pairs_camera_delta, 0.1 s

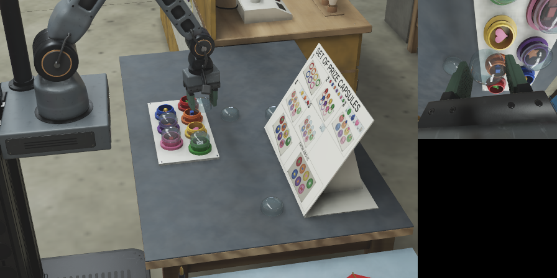R -19 -107 1981, 3 84 54, -95 20 -26, 54. Base. Camera 1084, -2 -84 -55

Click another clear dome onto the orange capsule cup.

position x=-28 y=-19 z=+37 rotation rx=+0.3 ry=-0.2 rz=+0.2 grip=-2 | base forward=+0 left=+0 turn_left=+0.0
